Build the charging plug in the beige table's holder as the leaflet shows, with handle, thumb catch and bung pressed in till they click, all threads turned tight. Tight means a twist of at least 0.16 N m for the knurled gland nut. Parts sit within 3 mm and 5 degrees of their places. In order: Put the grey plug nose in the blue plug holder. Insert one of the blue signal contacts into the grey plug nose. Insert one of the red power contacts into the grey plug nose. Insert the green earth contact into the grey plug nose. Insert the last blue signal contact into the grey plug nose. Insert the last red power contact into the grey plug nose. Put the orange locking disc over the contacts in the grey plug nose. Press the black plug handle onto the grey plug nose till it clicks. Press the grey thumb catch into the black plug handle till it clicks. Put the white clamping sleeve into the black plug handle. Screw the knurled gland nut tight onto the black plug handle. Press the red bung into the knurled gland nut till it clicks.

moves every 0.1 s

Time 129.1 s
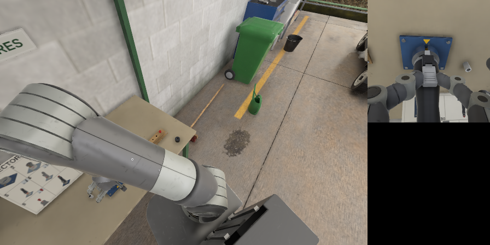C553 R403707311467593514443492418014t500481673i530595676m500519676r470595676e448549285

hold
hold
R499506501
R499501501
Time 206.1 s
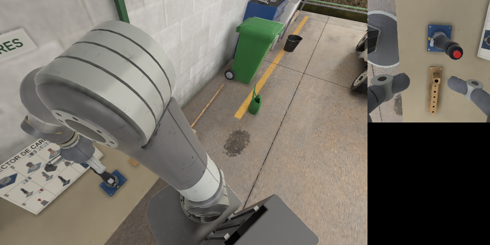C553 R407653313500600500420500560055t500460663i530624657m500538665r470625657e482528281

hold
hold
hold
hold
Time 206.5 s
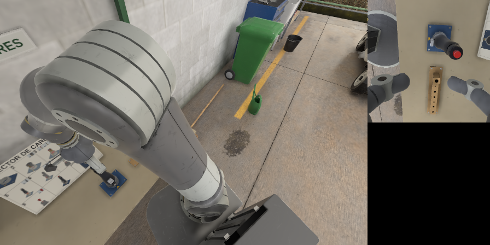C553 R407653313500600500420500560055t500460663i530624657m500538665r470625657e482528281

done
